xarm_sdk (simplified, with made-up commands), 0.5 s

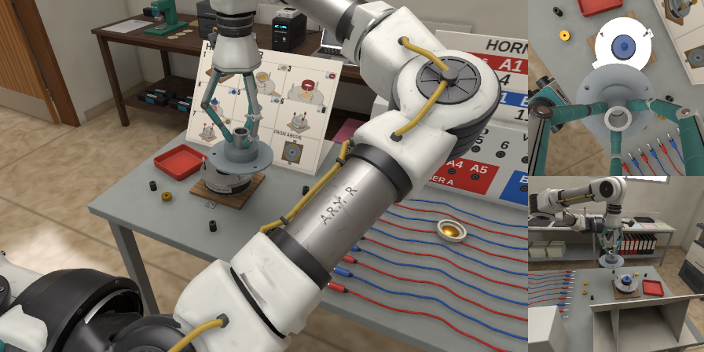R 547 -98 1024, 1 1 -100, 39 -92 0, 28, tips 0 -19 198, 19 11 199, -18 10 199. Base. Camera 0 -332 1385, 75 25 -61, 32 -95 0
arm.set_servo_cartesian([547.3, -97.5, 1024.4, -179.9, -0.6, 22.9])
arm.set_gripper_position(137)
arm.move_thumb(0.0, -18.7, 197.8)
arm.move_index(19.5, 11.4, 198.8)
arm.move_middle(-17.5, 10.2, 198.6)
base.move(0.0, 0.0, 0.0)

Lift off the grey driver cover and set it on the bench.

arm.set_servo_cartesian([481.7, -156.1, 945.4, -180.0, 0.0, 23.0])
arm.set_gripper_position(65)
arm.move_thumb(0.0, 2.3, 190.1)
arm.move_index(-12.1, -6.0, 184.9)
arm.move_middle(13.5, -4.7, 185.6)
base.move(-0.1, 0.1, 0.0)
